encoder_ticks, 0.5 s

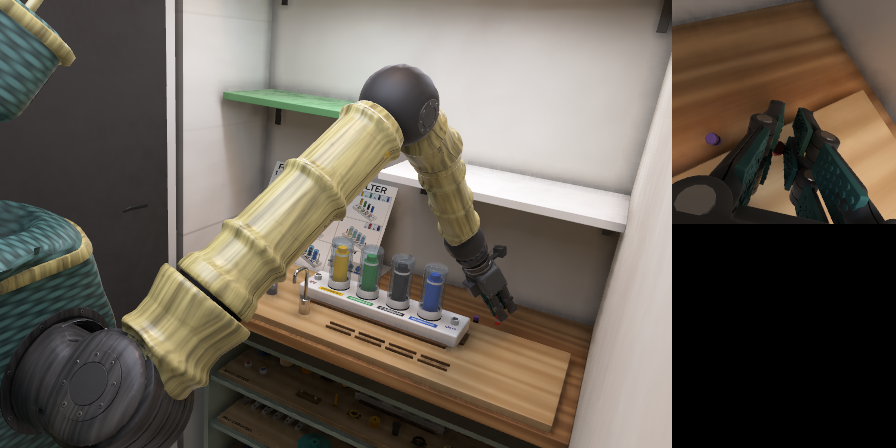R joints 135 18 -7 87 -70 -24 86, 914 -560 907, 45 -44 -78, -70 -71 -1, 12. Torso joints 522. Base. Camera -315 -625 1479, 87 36 -33, 41 -91 9
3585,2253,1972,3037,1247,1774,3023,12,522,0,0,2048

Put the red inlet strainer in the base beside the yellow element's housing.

3625,2249,1969,3067,1258,1762,3010,7,522,0,0,2048
